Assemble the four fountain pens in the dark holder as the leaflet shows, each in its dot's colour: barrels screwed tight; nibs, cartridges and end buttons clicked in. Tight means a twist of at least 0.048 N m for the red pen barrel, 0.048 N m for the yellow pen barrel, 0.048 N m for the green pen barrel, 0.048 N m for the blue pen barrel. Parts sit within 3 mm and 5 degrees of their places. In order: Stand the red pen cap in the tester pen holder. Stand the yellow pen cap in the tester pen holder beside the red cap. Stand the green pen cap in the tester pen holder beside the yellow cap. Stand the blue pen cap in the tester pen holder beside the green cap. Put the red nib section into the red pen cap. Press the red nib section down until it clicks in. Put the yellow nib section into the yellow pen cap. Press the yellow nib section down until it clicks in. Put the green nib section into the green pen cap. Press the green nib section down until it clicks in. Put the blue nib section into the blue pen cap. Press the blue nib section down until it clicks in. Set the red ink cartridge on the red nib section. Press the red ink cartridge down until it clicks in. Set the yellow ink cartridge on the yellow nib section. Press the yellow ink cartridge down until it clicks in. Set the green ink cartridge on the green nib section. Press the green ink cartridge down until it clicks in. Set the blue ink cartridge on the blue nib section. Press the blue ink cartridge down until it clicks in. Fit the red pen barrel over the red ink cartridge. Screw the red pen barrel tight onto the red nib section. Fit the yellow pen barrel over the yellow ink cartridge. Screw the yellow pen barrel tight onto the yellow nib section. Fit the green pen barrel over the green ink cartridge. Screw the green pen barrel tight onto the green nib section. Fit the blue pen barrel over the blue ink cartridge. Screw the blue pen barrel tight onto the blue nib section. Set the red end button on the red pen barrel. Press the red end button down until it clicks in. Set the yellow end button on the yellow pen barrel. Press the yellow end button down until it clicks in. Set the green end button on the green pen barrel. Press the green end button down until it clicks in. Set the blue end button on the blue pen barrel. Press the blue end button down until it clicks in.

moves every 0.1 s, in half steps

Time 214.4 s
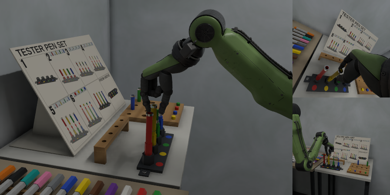C518 R511555405499600501416498555007t511531626i521562627m507544572r490541564e594546380

Rt489506500i509494500
Rt496507499i504494499
Rt503508499i498492498
Rt508509499i495491498
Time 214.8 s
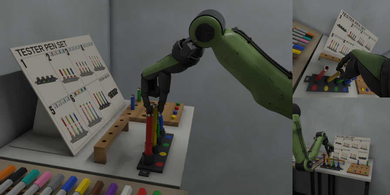C518 R511555405498600501416498555000t505539625i526555626m507544572r490541564e594546380

Rt508505500
Ri496494498
Rt507505499
Rt507505498i496494497
